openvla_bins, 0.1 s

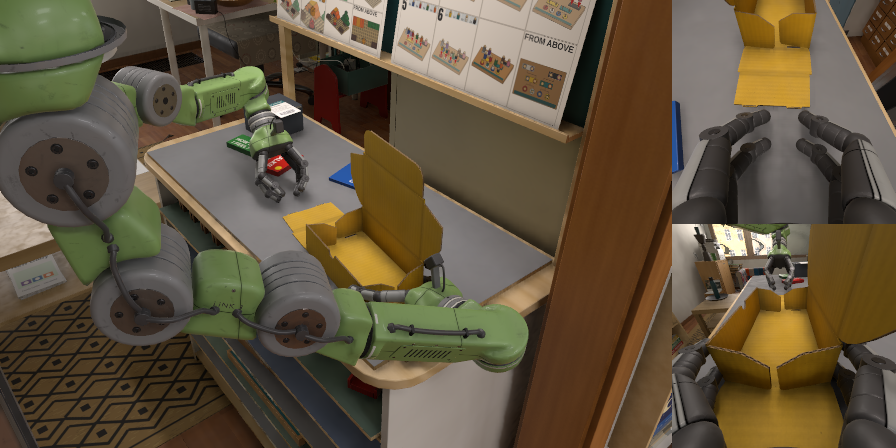R 101 102 1047, -48 -23 85, 86 -30 41, 126, tips 18 -81 140, 18 63 147, -18 61 147, -18 -80 141. L -104 -72 1317, 36 93 -12, -87 29 -39, 30, tips 19 23 146, 18 -23 147, -18 -23 146, -18 23 147. Base. Camera 718, -2 -83 -56

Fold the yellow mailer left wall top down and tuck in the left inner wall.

128 128 128 128 128 128 255 128 128 128 128 128 128 128 128 128 128 128 128 128 128 128 128 128 128 57 128 126 128 128 129 128 128 130 128 128 126 128 128 128 128
